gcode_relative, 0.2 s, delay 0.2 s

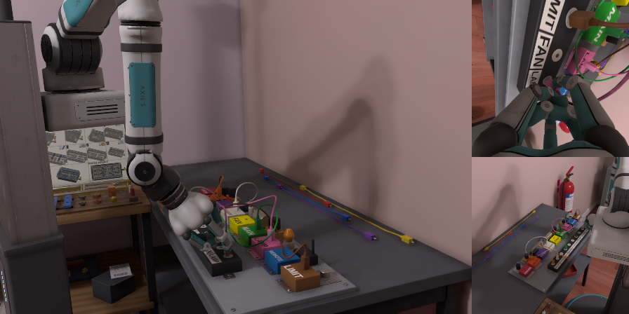R 245 -352 65, 59 -17 -79, 48 -71 51, 16, tips 0 12 130, 15 -2 147, -14 -19 85, -7 10 146, 15 8 111. Base. Camera -225 -1129 445, 54 82 -19, 83 -56 -4

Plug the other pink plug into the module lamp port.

G91 G1 X0.0 Y0.6 Z-4.3 A2.2 B6.9 C0.1 S12.4
